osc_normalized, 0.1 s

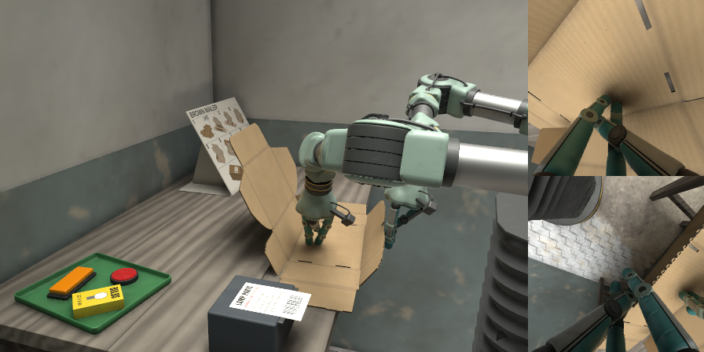R 411 -49 860, 12 3 -99, 98 16 13, 27, tips 0 30 133, 13 12 156, -15 8 156. L 589 10 842, 12 -25 -96, -13 96 -27, 24, tips 0 -33 130, 8 -13 154, -10 -5 154. Base. Camera 277 908 1286, 42 -86 -29, -90 -44 0

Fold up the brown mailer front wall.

[0.070, -0.024, 0.011, 0.019, 0.005, 0.001, 0.55, 0.000, 0.000, 0.000, 0.000, 0.000, 0.000, 0.000, 0.000, 0.000, 0.000, 0.000, 0.000, 0.000, 0.000, 0.000, 0.66, 0.000, 0.000, 0.000, 0.007, 0.005, 0.003, 0.000, 0.000, 0.000, 0.000, 0.000, 0.000]
